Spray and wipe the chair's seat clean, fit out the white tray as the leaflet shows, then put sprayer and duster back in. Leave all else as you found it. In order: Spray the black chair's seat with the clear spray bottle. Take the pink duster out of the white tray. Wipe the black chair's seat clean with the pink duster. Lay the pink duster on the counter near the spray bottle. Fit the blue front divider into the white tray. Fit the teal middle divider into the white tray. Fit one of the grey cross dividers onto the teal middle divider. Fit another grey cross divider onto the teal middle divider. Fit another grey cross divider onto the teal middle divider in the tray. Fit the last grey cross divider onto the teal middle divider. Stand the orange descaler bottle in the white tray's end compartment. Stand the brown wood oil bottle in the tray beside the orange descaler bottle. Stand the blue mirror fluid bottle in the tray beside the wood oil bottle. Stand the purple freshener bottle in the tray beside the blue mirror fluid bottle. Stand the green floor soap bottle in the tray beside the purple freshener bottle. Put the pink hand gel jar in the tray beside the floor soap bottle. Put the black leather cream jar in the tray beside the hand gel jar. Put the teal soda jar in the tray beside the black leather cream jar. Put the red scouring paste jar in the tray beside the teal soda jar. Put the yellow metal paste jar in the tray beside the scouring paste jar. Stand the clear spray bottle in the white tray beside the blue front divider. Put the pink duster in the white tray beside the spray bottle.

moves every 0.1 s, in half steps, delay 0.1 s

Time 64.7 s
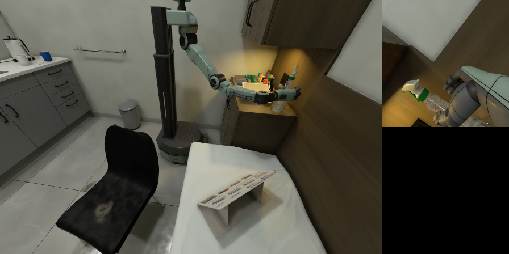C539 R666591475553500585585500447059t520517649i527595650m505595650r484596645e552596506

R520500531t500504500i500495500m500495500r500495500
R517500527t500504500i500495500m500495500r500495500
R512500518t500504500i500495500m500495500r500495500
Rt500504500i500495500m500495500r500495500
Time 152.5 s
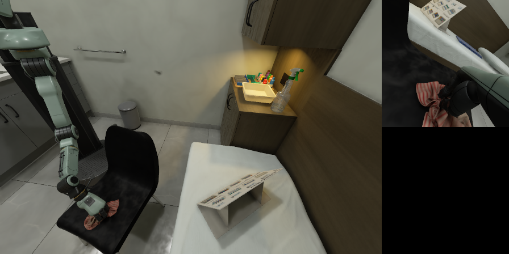C539 R382732334506600497589493455000t517547648i534557649m505562651r483558646e308656417

R512510555
R483510497
R462510450
R453512432
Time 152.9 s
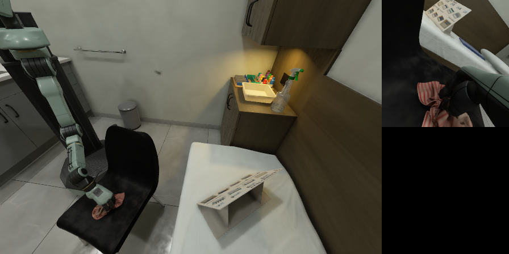C539 R384733343506600497589493455000t517547648i534557649m505562651r483558646e306660424

R451514432
R449518432
R460518461
R490518520
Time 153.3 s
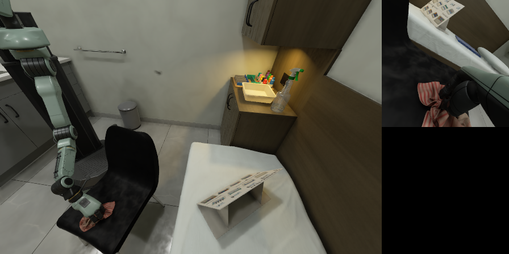C539 R375732328507600497589492455000t517547648i534557649m505562651r483558646e306655413

R513518569
R524516587
R526512585
R528510584
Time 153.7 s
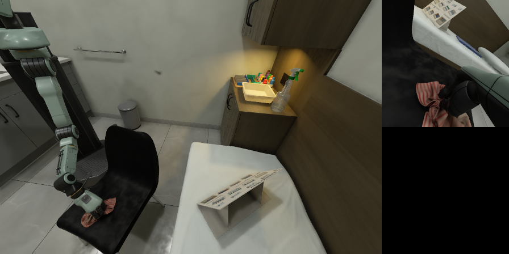C539 R376732337506600497589493455000t517547648i534557649m505562651r483558646e303659421

R514510554
R489508494
R470510447
R462512428
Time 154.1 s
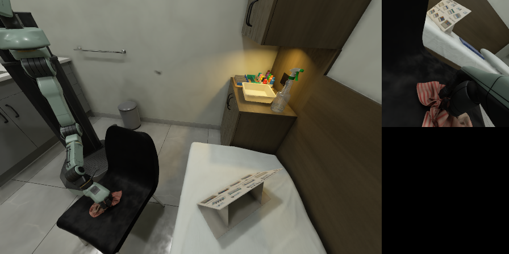C539 R379733346506600497589493455000t517547648i534557649m505562651r483558646e302662428

R460514428
R460516430
R465518443
R476520472
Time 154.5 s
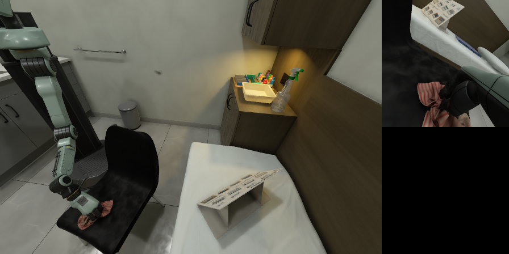C539 R372732330507600497589492455000t517547648i534557649m505562651r483558646e303657416

R489522496
R494522503
hold
hold
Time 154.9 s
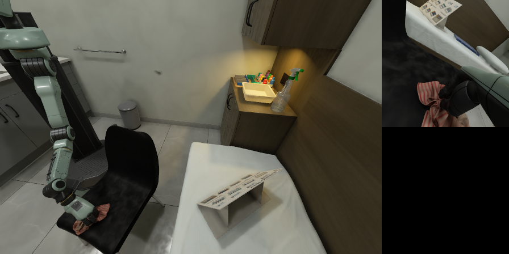C539 R369731326507600497589493455000t517547648i534557649m505562651r483558646e303655412

R498486500
R496466503
R498440500
R498424502
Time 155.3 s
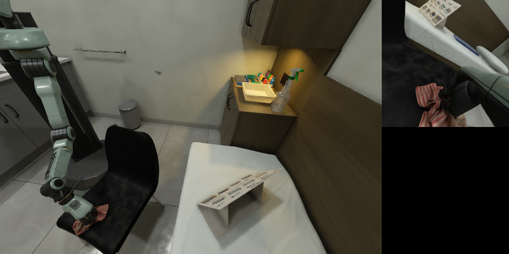C539 R369727326506600498589494455000t517547648i534557649m505562651r483558646e303656413

R494426501500502498500
R488442500500504498500
R469452498499512496500
R447454498497520494500
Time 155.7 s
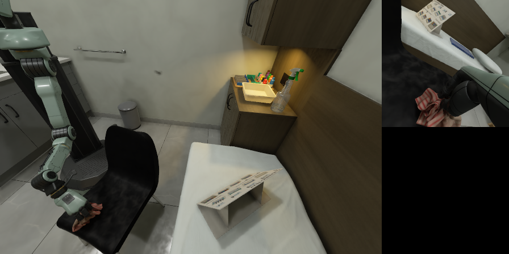C539 R367712326508600497588492453000t517547648i534557649m505562651r483558646e301658416

R422456496495530493500
R406460495492536489500
R397464495490540490500
R393468496490542490500
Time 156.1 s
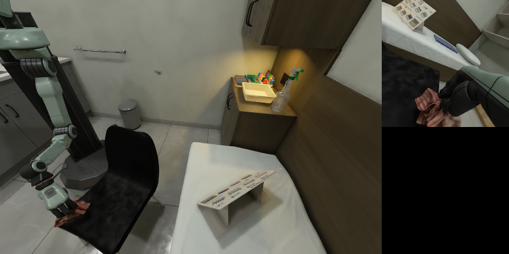C539 R349702325513599489573483434000t517547648i534557649m505563651r483558646e293663427

R393470496488542492500
R391470496488542492500
R393470496486542492500
R396472497487542494500
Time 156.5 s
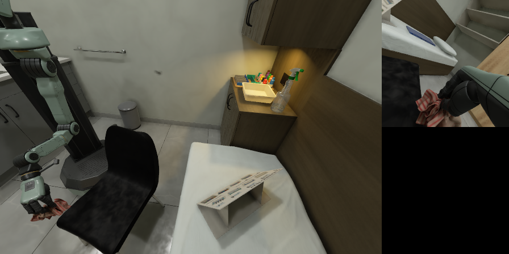C539 R326695323515596476548472417000t517547648i534557649m505563652r483558646e286667441

R408474497487538498500
R428476497490530500500
R459484498494518499500
R486494499
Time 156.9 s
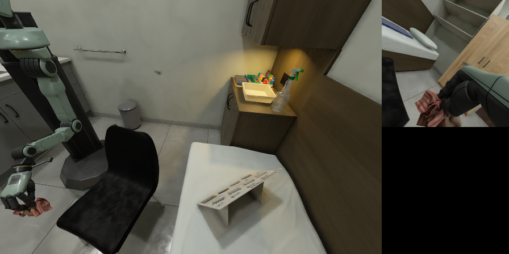C539 R308690322510593465525464410000t516547648i534556649m505563652r483558646e284668451

hold
hold
hold
hold
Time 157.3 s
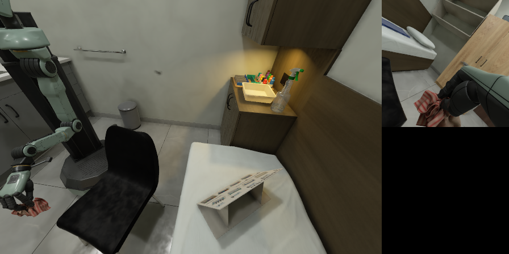C539 R307689322510593465524463410000t516547648i534556649m505563652r483558646e284668451

hold
hold
hold
hold
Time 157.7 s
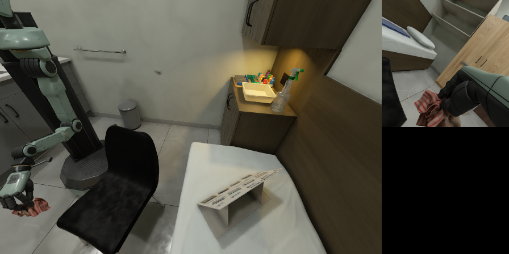C539 R307689322510593465524463410000t516547648i534556649m505563652r483558646e284668451

hold
hold
hold
hold
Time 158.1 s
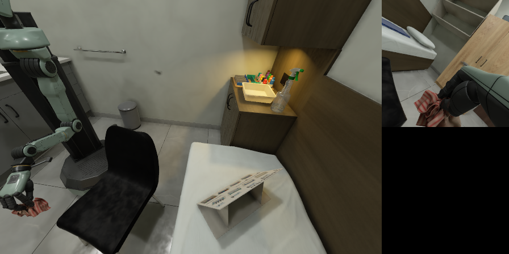C539 R307689322510593465524463410000t516547648i534556649m505563652r483558646e284668451

hold
hold
R500494500e500494500
R500486500e500486500
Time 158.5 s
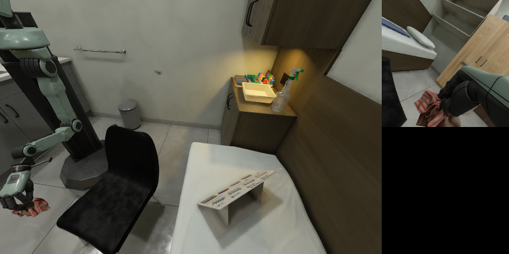C539 R307689322510593465524463410000t516547648i534556649m505563652r483558646e284668451

R500480500e500478500
R500474500e500472502
R500466500e500466502
R500460500e500462500
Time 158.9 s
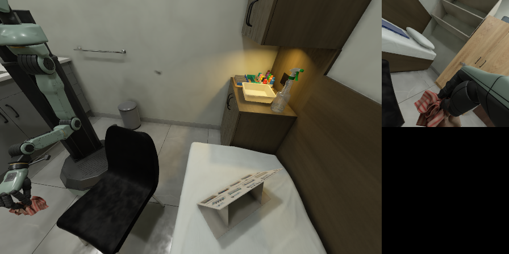C539 R307684322510593465524463410000t516547648i534556649m505563652r483558646e284664451

R500454500e500460500
R500448500e500458498
R500450500e500458498
R500458500e500460500
